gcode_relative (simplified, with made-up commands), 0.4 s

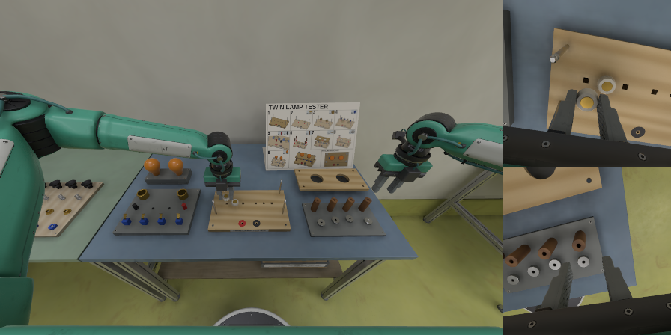R 491 -424 141, -1 0 -100, -6 -100 0, 38. L 514 91 74, 0 0 -100, 1 -100 0, 26. Base. Head 0 42. Camera 138 -1 552, 74 0 -67, 0 -100 0

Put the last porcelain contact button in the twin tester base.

T2 G91 G1 X5.3 Y-94.5 Z-5.1 A0.0 B0.0 C0.0 S16.6
